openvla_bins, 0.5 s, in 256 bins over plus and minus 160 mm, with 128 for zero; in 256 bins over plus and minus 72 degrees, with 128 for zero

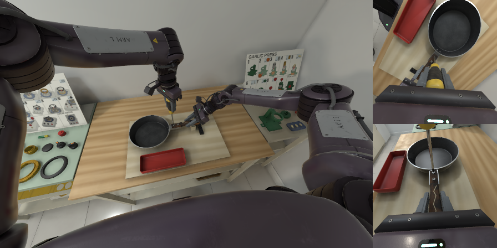R 6 -7 706, -75 51 42, -21 -78 58, 29. L -72 -80 579, -1 60 80, -69 -58 43, 29. Base. Camera 632, 0 -60 -80

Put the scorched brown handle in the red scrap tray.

128 128 128 128 128 128 0 127 127 129 128 189 209 0 128 128 128
